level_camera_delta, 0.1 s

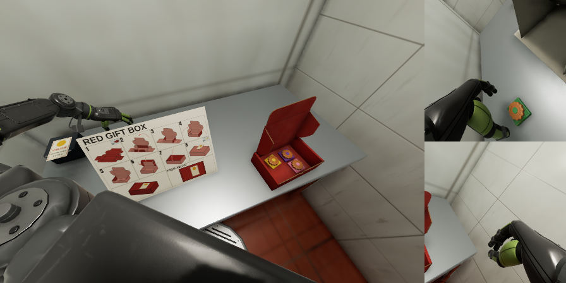R 527 257 183, 24 91 34, 53 -42 74, 3, tips 15 38 125, 24 56 126, 6 55 126, -10 40 66, -21 39 59. L -445 508 468, -10 98 15, -85 0 -53, 80, tips 15 1 124, 23 -94 126, 6 -95 125, -10 -40 66, -21 -39 59. Base. Head 21 53. Camera 1407, 0 80 60, 100 0 0

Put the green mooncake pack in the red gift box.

R500500500500500500500t500500500i500499499m500500500r500500500l500500499 L500509499500500500500t500500500i500500500m500500500r500500500l500500500 B500500500
